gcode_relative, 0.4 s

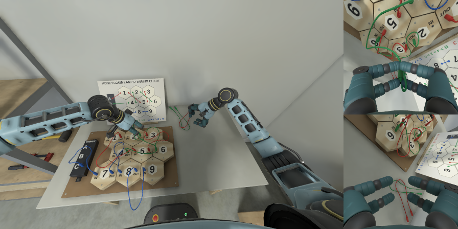R 524 -153 183, 12 58 -80, 69 53 49, 24, tips 18 -20 109, 19 20 109, -19 20 109, -19 -20 109. L 487 138 198, 27 -31 -91, 69 72 -5, 0, tips 19 4 110, 19 -6 111, -19 -8 109, -19 9 109. Base. Head -5 48. Camera 133 -7 672, 66 -6 -74, -9 -100 0

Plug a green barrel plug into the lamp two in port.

T1 G91 G1 X58.6 Y-45.7 Z-9.0 A-25.7 B3.7 C25.1 S24.4
T2 G91 G1 X24.0 Y71.2 Z-61.1 A4.8 B4.6 C8.6 S0.0
